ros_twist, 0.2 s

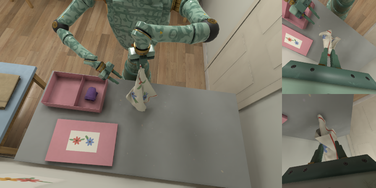R 389 -79 242, 20 80 -57, -97 25 1, 38. L 429 60 478, 1 0 -100, -35 94 -1, 10. Base. Camera 881 88 1112, -43 -1 -90, -12 99 5

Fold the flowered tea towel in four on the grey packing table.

right_twist: {linear: {x: 0.000, y: 0.000, z: 0.000}, angular: {x: 0.00, y: 0.00, z: 0.00}}
right_gripper: {position: 0.038}
left_twist: {linear: {x: 0.003, y: -0.001, z: 0.000}, angular: {x: 0.00, y: 0.00, z: 0.00}}
left_gripper: {position: 0.005}
cmd_vel: {linear: {x: 0.000, y: 0.000}, angular: {z: 0.00}}
